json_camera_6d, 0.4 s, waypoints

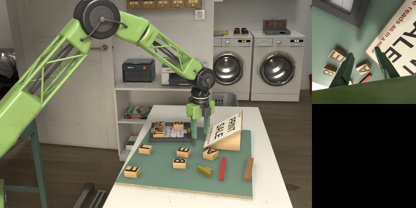R 180 126 1403, 3 94 33, 82 -22 54, 55. Base. Camera 651, -3 -94 -33
{"arm": {"position": [0.180, 0.126, 1.403], "rotation": [-0.578, -0.252, 0.776, 0.815, -0.219, 0.537], "gripper": 0.055}, "base": [0.000, 0.000, 0.000]}

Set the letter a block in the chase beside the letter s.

{"arm": {"position": [0.209, 0.164, 1.333], "rotation": [-0.774, -0.181, 0.607, 0.632, -0.280, 0.723], "gripper": 0.055}, "base": [0.000, 0.000, 0.000]}
